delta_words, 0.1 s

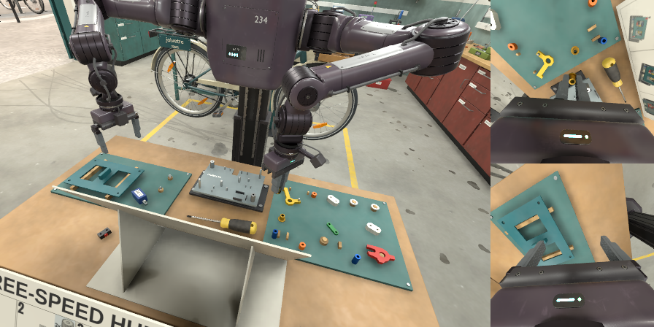R -372 454 662, 0 100 1, 55 -1 83, 110. L 129 450 483, 0 100 0, -77 0 -63, 13. Base. Camera 548, 5 61 79, 100 -8 0

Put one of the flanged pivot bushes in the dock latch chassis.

R up 1 tipaway 0 L left 43 up 1 away 33 cw 2 close 4 B500500500
